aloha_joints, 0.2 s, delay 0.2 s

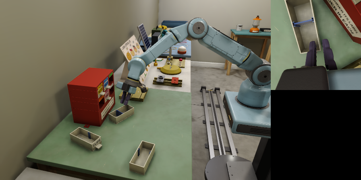R joints -5 55 22 74 -6 38 -58, 707 258 56, 23 41 -88, 87 -49 0, 14. Torso joints 504. Base. Camera 449 1073 552, 22 -87 -45, -97 -24 -1
[-0.084, 0.954, 0.384, 1.299, -0.104, 0.660, -1.018, 0.19, 0.504, 0.000, 0.000, 0.000]

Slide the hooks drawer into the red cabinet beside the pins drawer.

[-0.076, 0.980, 0.391, 1.297, -0.105, 0.641, -1.031, 0.19, 0.504, 0.000, 0.000, 0.000]
